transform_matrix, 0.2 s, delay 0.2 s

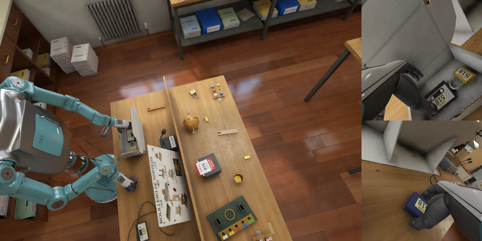R 427 -287 15, 0 0 -100, 58 -82 0, 59, tips 15 12 125, 21 85 126, 4 86 125. L 484 45 99, 0 0 -100, -100 2 0, 78, tips 16 1 124, 21 -92 125, 5 -91 125. Base. Camera 815 -608 1311, 3 46 -89, 97 -24 -10
right matrix: 0.816 0.578 -0.001 0.427 0.578 -0.816 -0.002 -0.287 -0.002 0.001 -1.000 0.015; gripper: 0.059; thumb: 0.015 0.012 0.125; index: 0.021 0.085 0.126; middle: 0.004 0.086 0.125
left matrix: -0.022 -1.000 0.004 0.484 -1.000 0.022 -0.003 0.045 0.003 -0.004 -1.000 0.099; gripper: 0.078; thumb: 0.016 0.001 0.124; index: 0.021 -0.092 0.125; middle: 0.005 -0.091 0.125
base: 0.000 0.000 0.000

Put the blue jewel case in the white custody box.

right matrix: 0.817 0.577 0.000 0.427 0.577 -0.817 -0.001 -0.288 -0.001 0.001 -1.000 0.015; gripper: 0.064; thumb: 0.015 0.007 0.124; index: 0.021 0.087 0.125
left matrix: -0.023 -1.000 0.001 0.484 -1.000 0.023 -0.001 0.046 0.001 -0.001 -1.000 0.112; thumb: 0.015 -0.001 0.124; index: 0.021 -0.094 0.125; middle: 0.005 -0.093 0.125
